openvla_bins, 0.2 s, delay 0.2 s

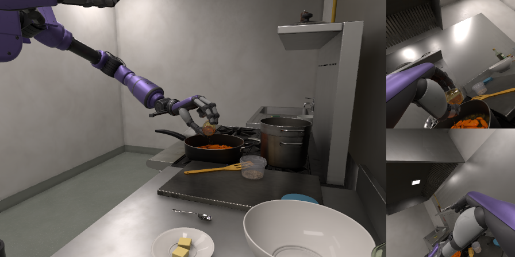R -301 -317 645, 16 -1 99, 90 -40 -15, 168, tips 26 -19 216, 37 182 218, 7 183 219, -22 184 213, -49 181 180. L 72 -12 1273, 59 72 -36, -49 68 54, 54, tips 27 -40 218, 42 -122 219, 11 -119 219, -18 -75 98, -39 -73 89. Camera 1348, -1 -98 -22

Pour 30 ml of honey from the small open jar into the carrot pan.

128 128 128 128 128 128 255 128 128 128 128 128 128 128 128 128 128 128 128 128 128 128 128 128 128 128 128 128 61 128 128 128 128 128 128 128 128 128 128 128 128 128 128 128
